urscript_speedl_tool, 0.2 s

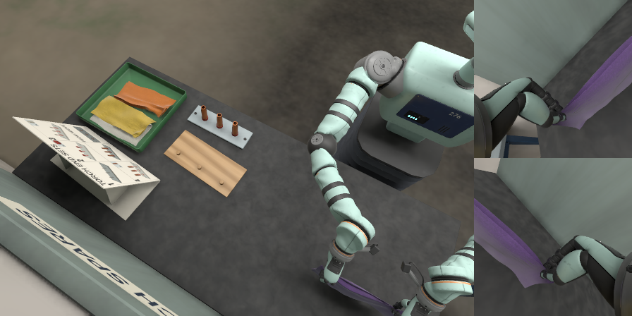R 282 892 36, -1 100 -2, -47 -2 -88, 0, tips 13 24 105, 18 36 103, 3 37 104. L 469 895 -67, -1 100 -2, 48 2 88, 0, tips 13 -23 105, 17 -34 103, 4 -35 104. Base. Camera 1028, 2 91 42, 100 -2 0

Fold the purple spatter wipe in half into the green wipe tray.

speedl(in_tool([-0.002, -0.085, -0.082, 0.03, -0.02, 0.06]), a=5) # right
rq_move(255) # right
set_thumb([0.000, 0.000, 0.000]) # right
set_index([0.000, 0.000, 0.000]) # right
set_middle([0.000, 0.000, 0.000]) # right
speedl(in_tool([0.005, 0.075, -0.082, -0.03, 0.02, 0.04]), a=5) # left
rq_move(255) # left
set_thumb([0.000, 0.000, 0.000]) # left
set_index([0.000, 0.000, 0.000]) # left
set_middle([0.000, 0.000, 0.000]) # left
set_base([0.000, 0.000, 0.00])
